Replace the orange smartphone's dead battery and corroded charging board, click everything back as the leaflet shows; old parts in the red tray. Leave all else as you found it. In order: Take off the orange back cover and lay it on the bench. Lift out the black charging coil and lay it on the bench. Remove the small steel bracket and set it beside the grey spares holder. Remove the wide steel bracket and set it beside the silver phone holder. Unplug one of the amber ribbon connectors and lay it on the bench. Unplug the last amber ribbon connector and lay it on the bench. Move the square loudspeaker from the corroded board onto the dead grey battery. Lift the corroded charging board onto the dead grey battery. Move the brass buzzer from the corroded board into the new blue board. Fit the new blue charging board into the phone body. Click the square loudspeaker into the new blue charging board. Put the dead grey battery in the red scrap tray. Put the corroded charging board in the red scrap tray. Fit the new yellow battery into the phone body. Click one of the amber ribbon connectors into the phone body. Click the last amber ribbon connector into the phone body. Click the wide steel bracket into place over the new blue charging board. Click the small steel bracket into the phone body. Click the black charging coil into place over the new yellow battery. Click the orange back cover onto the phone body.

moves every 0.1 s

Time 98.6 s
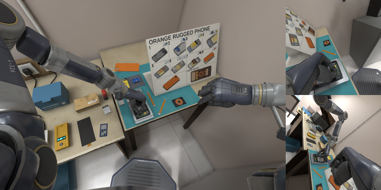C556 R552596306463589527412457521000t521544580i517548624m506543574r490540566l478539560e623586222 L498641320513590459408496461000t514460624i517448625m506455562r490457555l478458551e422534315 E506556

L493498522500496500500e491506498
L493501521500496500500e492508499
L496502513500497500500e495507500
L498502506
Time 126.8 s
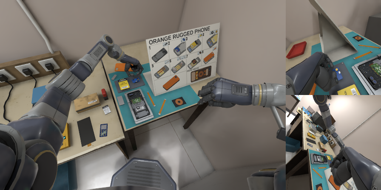C556 R552596306463589527412457521000t521544580i517548624m506543574r490540566l478539560e623586222 L490641377515592464407501464005t517467607i518438608m507457574r490460566l478461560e435587316 E506556

L498498499497499499500
hold
hold
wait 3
L498500498
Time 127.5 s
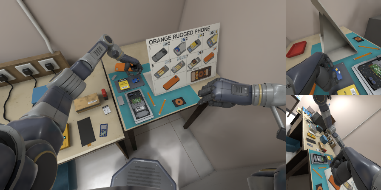C556 R552596306463589527412457521000t521544580i517548624m506543574r490540566l478539560e623586222 L490641377517591461407501463005t517467607i518438608m507457574r490460566l478461560e436587317 E506556

hold
hold
hold
Lt500501501i499499502
Lt501507508i498490511
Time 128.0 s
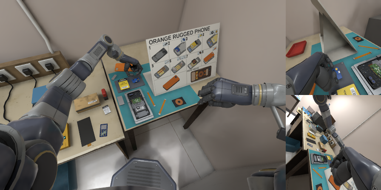C556 R552596306463589527412457521000t521544580i517548624m506543574r490540566l478539560e623586222 L490641377517591461407501463006t517468607i517437610m507457574r490460566l478461560e436587316 E506556

Lt501520517i497474517
Lt500534517i497465513
Lt499534509i500470504
Lt497526500i501482499
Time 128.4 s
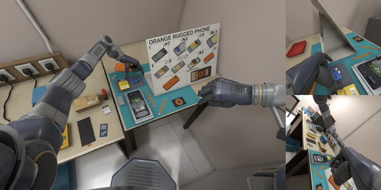C556 R552596306463589527412457521000t521544580i517548624m506543574r490540566l478539560e623586222 L490641377517591461407501463054t518499626i514403625m507457574r490460566l478461560e436587316 E506556

Li501491498
Li500496499
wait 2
Lt500494502i500506502
Lt500484502i500517502
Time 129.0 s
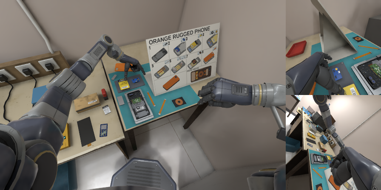C556 R552596306463589527412457521000t521544580i517548624m506543574r490540566l478539560e623586222 L490641377517591461407501463071t515512623i515394624m507457574r490460566l478461560e436587316 E506556

Lt500484501i500517501
L500498499i500512500
Lt500493499i500510500
Lt500488500i500513500
